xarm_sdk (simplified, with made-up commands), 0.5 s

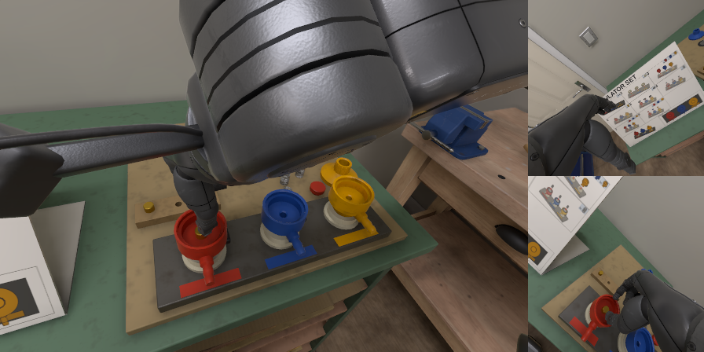R 391 -46 115, 0 0 -100, 98 19 0, 13, tips 15 27 124, 15 67 125, 7 43 72, -10 40 64, -21 39 58. L 328 402 333, 0 0 -100, -100 0 0, 96, tips 15 12 123, 21 -106 124, 4 -106 125, -13 -107 122, -28 -104 102. Base. Head -22 30. Camera 203 -32 345, 66 -32 -68, -36 -93 9
right.set_servo_cartesian([390.5, -46.2, 114.7, 179.8, 0.3, 100.9])
right.set_gripper_position(117)
right.move_thumb(15.4, 27.0, 124.4)
right.move_index(15.2, 67.2, 125.4)
right.move_middle(6.6, 43.3, 71.9)
right.move_ring(-9.6, 40.1, 64.2)
right.move_little(-21.0, 39.0, 58.0)
left.set_servo_cartesian([328.4, 401.8, 332.9, 179.9, -0.1, -90.0])
left.set_gripper_position(850)
left.move_thumb(15.0, 12.0, 123.1)
left.move_index(21.1, -105.6, 124.2)
left.move_middle(4.0, -106.2, 125.3)
left.move_ring(-12.6, -106.9, 121.5)
left.move_little(-28.2, -104.4, 102.2)
base.move(0.0, 0.0, 0.0)
head.move(-21.7, 29.5)

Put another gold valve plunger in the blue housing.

right.set_servo_cartesian([474.8, 6.1, 101.6, 180.2, 0.0, 101.6])
right.set_gripper_position(89)
right.move_thumb(15.4, 28.9, 124.3)
right.move_index(15.0, 64.8, 125.6)
right.move_middle(6.6, 43.2, 73.9)
right.move_ring(-9.6, 40.2, 66.1)
right.move_little(-21.0, 38.9, 59.7)
left.set_servo_cartesian([329.1, 402.0, 332.5, 180.0, 0.0, -90.0])
base.move(-0.1, -0.1, 0.0)
head.move(-21.6, 29.6)
